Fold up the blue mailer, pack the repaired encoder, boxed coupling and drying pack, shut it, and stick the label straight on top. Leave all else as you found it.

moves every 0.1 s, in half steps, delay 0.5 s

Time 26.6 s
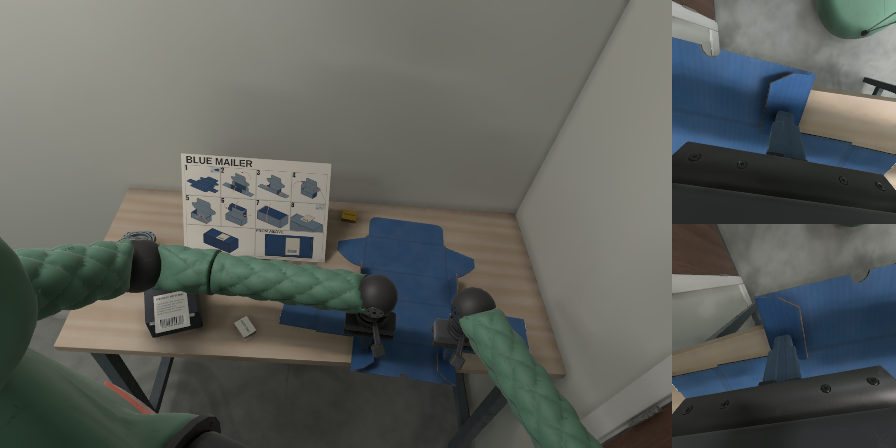C548 R581753370500600500401500511000e608673249 L533753376500600500401500512000e406695388

R499446498 L496446498
R500420500 L497420500
R500414500 L493414501e509474524
R519424505 L476426509e493474526
R542440510499500498500 L457442520e473478527
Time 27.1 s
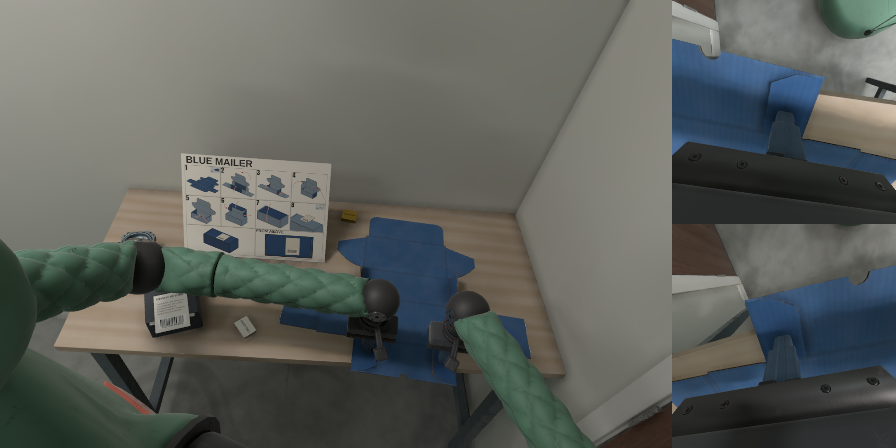C548 R580756371500600500401500511000e607673250 L534756376500600500401500512000e408695387

R565468516 L434470533
R582486521499500498500 L421488542
R603494524500500497500 L403498552
R615494527 L392496555e403486523
R621494527501500494500 L386498560e397480523
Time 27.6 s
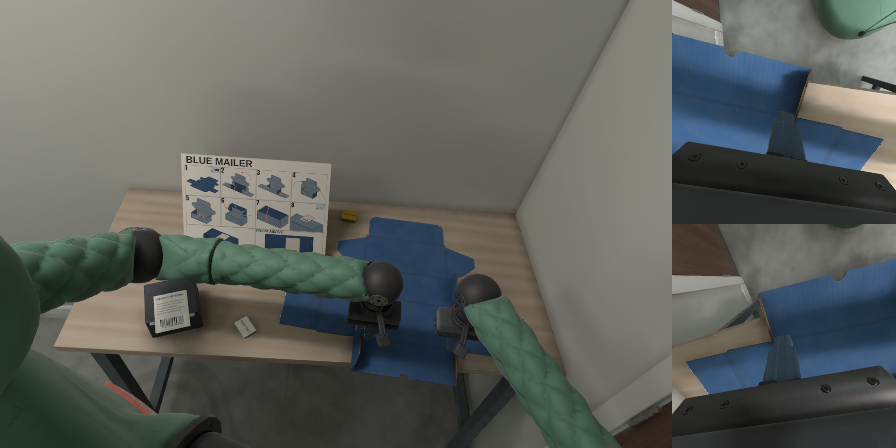C548 R581741371500600500401500512000e611667249 L533741377501600500401501512000e406691392

R622494529 L386496560e396476518
R615496527 L391498556e402478511
R613498526499500496500 L395500555e407478507
R596508522 L410510548e422482502
R578524519 L425524538
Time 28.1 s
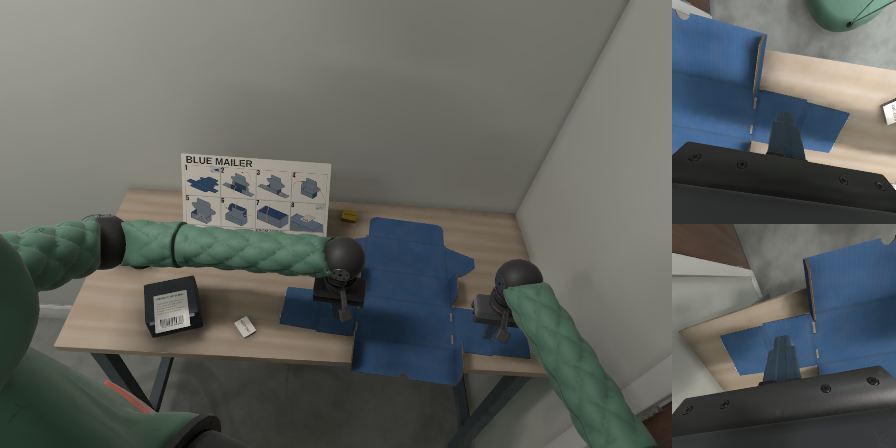C548 R605735377501600499401502512000e614662252 L512735388501600500401501512000e385688397

R553548511500500497500 L449548524
R528568506 L472568513
R507576502 L488576505
R499572498 L496572501
R494556499 L497558500e515516490
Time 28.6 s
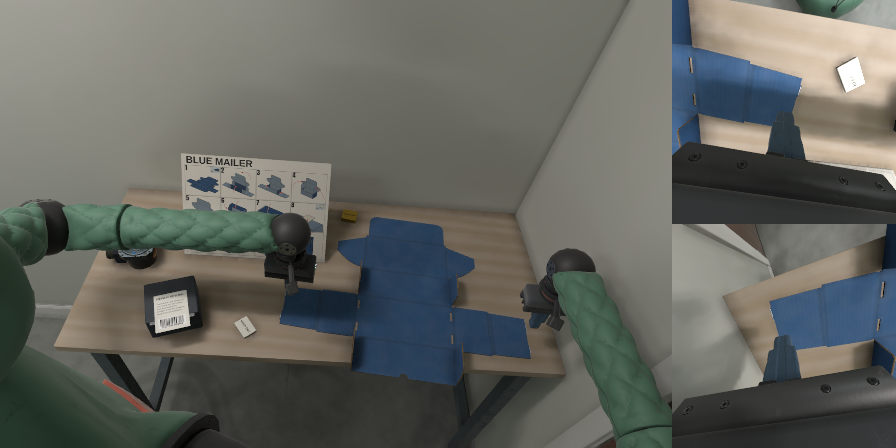C548 R632735384504600499401504511000e614661260 L487735401501600500401501512000e358682400

R496540498 L499540498e515510496
R496518498 L499518498
L497506497
R499496498
hold
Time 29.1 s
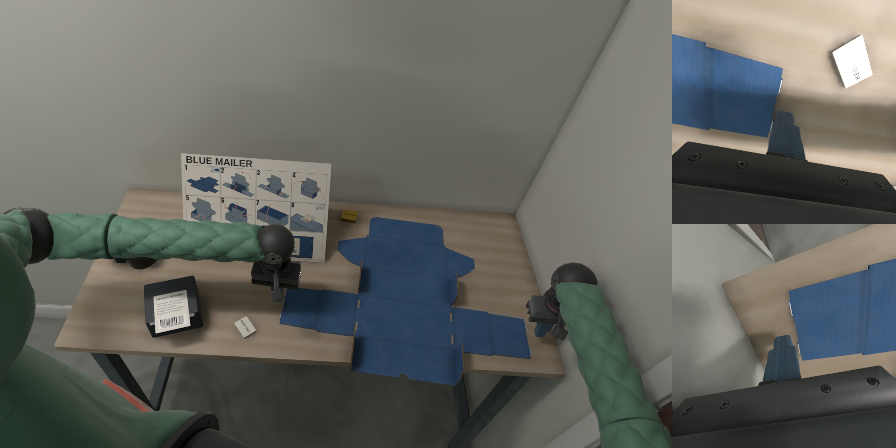C548 R642752387505600499401505511000e610667267 L478752406500600500401500512000e352686395

R497496500
hold
R493496501 L503500497
R484496500 L510500497
R482496500 L515500496
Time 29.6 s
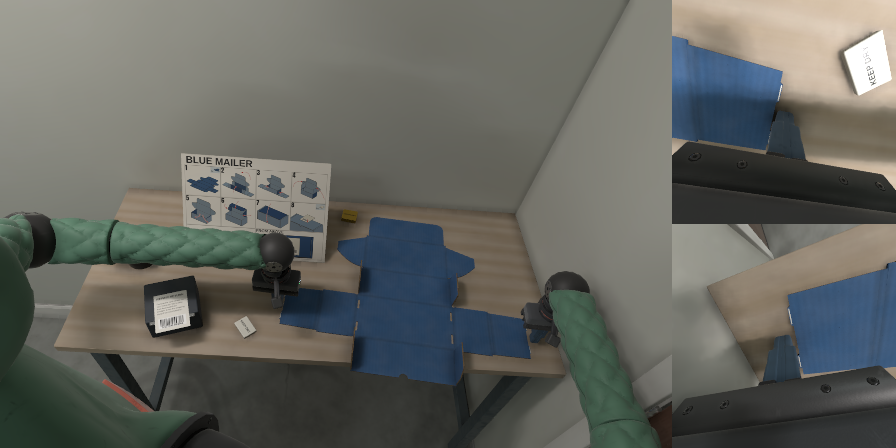C548 R642758387505600499401505511000e609670268 L478758406501600500401501512000e352687394

hold
R494496499 L507500496
R493494501 L506496498
R493488501 L506492498
R493480501 L506484498
R490472500 L505474496
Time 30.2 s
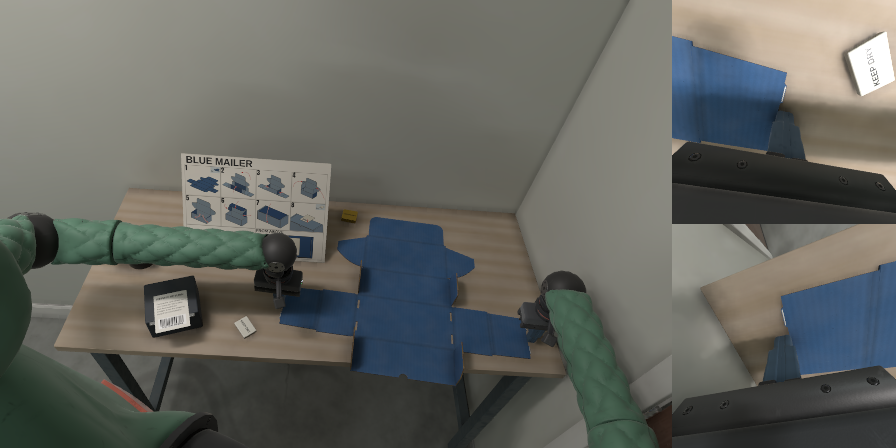C548 R640758387505600499401506511000e608670267 L479758406500600500401500512000e354687395

R486466501501500502500 L505466496
R483462501 L510460497
R480456501501500504500 L515454496
R474456503501500507500e505490512 L520454496
R470456504501500507500 L525454495
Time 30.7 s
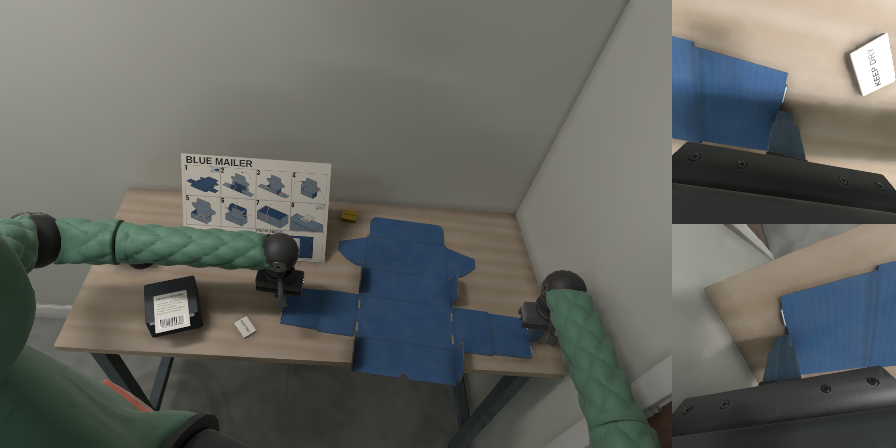C548 R641756387506600499401506512000e609669267 L480757406499600500401499512000e355687395

R465458505501500507500 L530456496e536490515
R463462505502500506500 L535460495e541490515
R467472504502498506500 L529470494
R480486501 L515486496
hold
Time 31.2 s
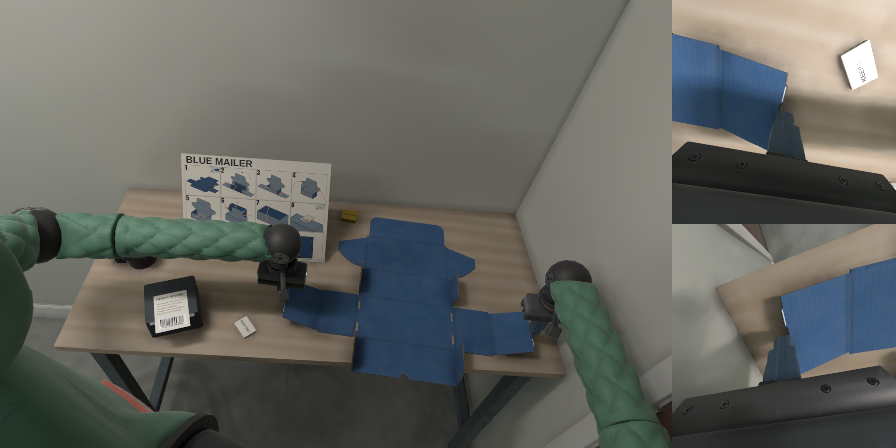C548 R638748387505600499401505512000e611666265 L481749406500600500401500512000e356685397

hold
hold
R497482500 L499480498
R497470500500500500540 L500462497
R494480499500500500540 L516462497501500494500
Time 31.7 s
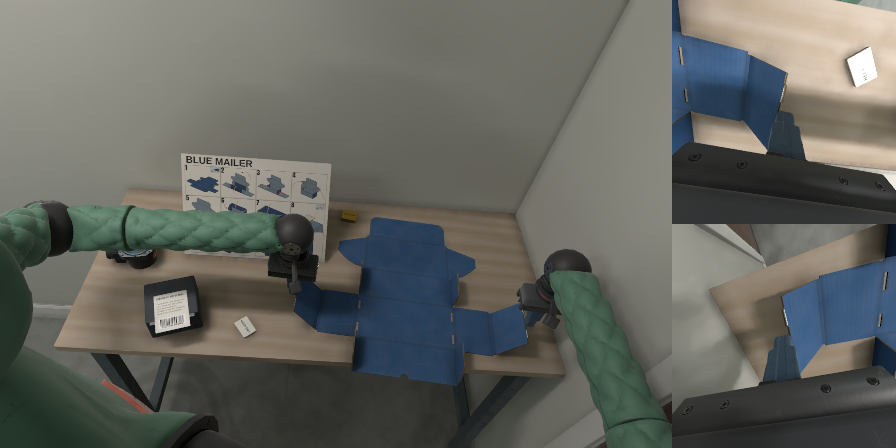C548 R632739388501600500401501511000e613664264 L488740405500600500401500511000e362683400

R487508497500500500540 L536476494498500491500
R486542499500500500540 L568490488497500487500
R486564499500500500540 L594496485499500483500e576516494
R489572499500500500540 L614502484499500480500e588518490
R494564499500500500528 L624504483498500478500e594520485
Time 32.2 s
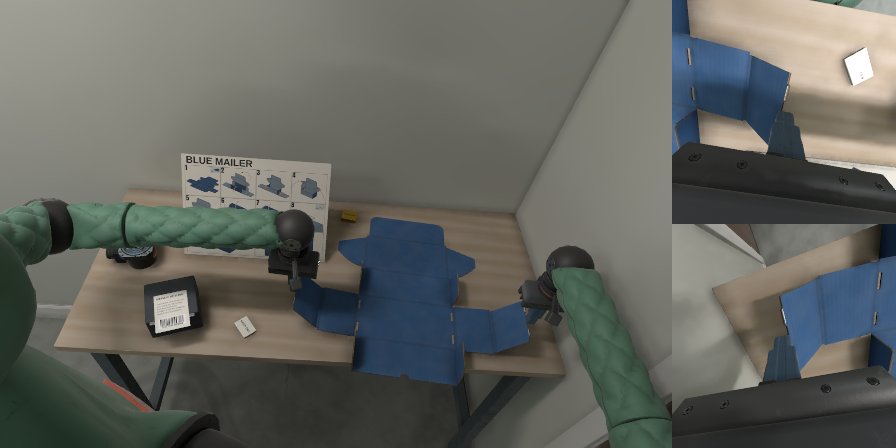C548 R632737388501600500401501511000e613663263 L488737405500600500401500512000e361683400

R497548500 L631506480497500474500e599524478
R499530498 L628508480497500474500e596524475
R496514498 L630514481498500473500e597524470
L630522481498500473500e597524464
L625528482497500474500e596524460
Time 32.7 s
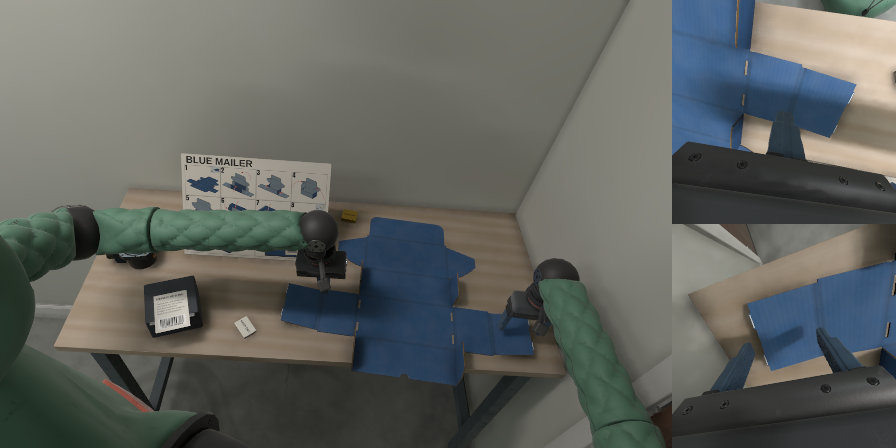C548 R629750388500600499401500511090e610667265 L511735402514599498402514512000e374685399

L622532482497500474500e595522455
L618536483498500476500e594518454
L604538484499500480500e588512456
L576546489500500487500e573510460
L555552491501500492500e563508463
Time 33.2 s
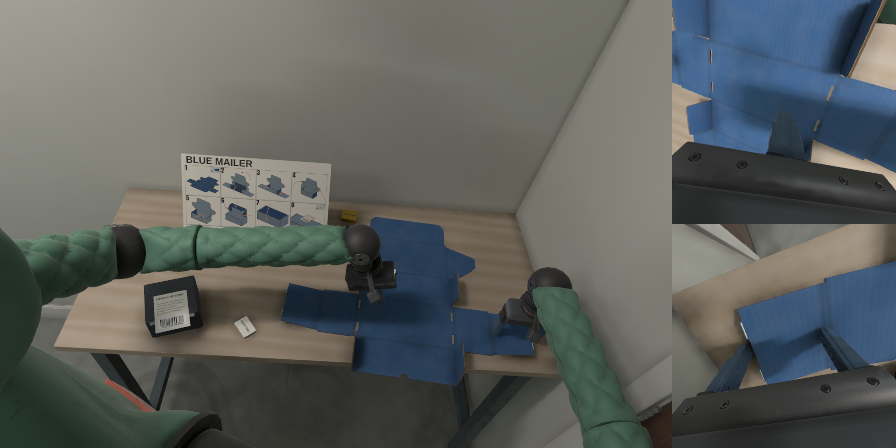C548 R629756388500600499401500511090e608670266 L545739398535594496407535511000e397691393

L533546493e550504472
L519532495
L507516499
hold
hold
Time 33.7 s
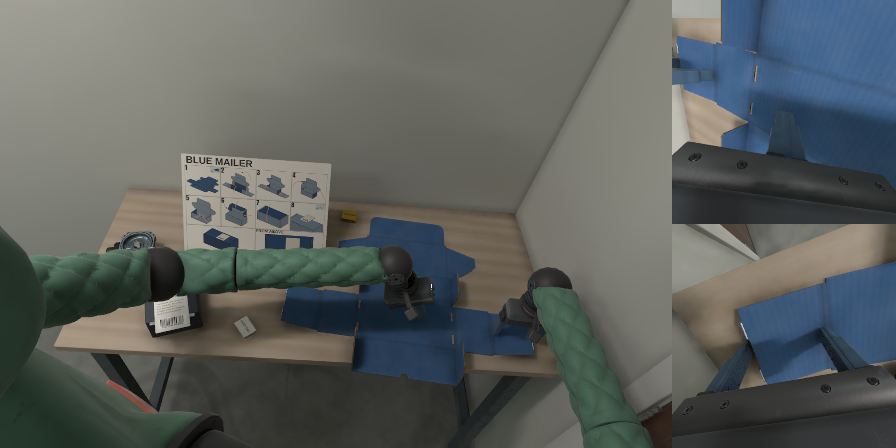C548 R629756388500600499401500511090e608671266 L570749395548587494413549510000e417696383

hold
hold
R499496498
R500496497
hold
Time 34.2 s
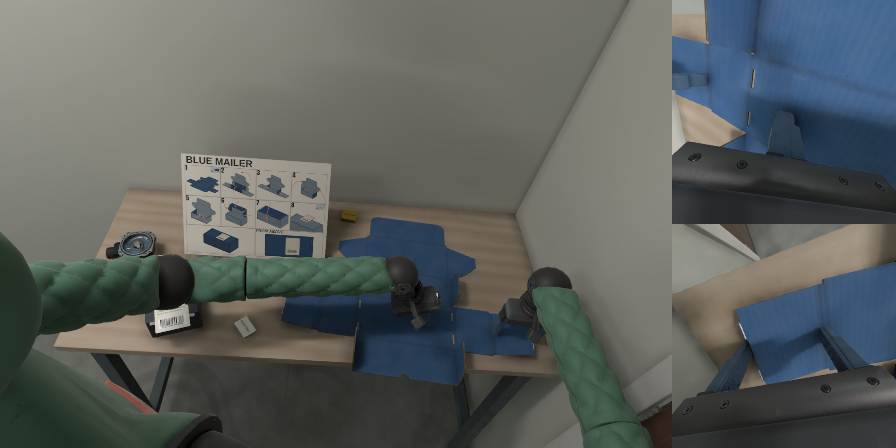C548 R629756388500600499401500511090e608670266 L575756395550586494414550511000e422697379

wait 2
R487498500
R477494503
R474480503
R480462501
R477456501
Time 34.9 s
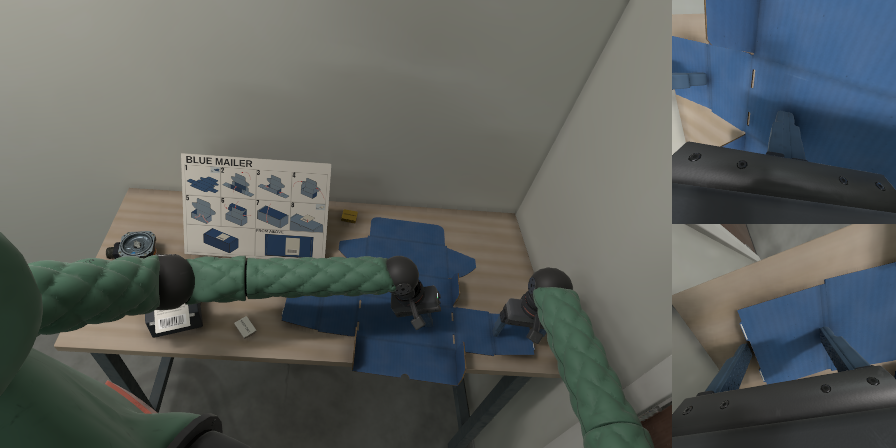C548 R629756388500600499401500511090e608671266 L576756395550586494414550511000e422697379

R473456502
R470458504
R467462504
R464466504
R464470504
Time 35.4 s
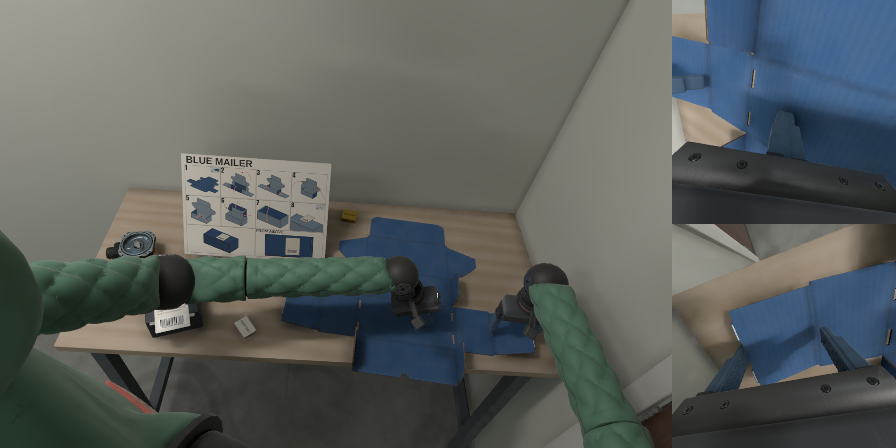C548 R626752388501600499401501512090e609670265 L576756395550586494414550511000e422697379

R474480503
hold
hold
R497496500501500502460
hold
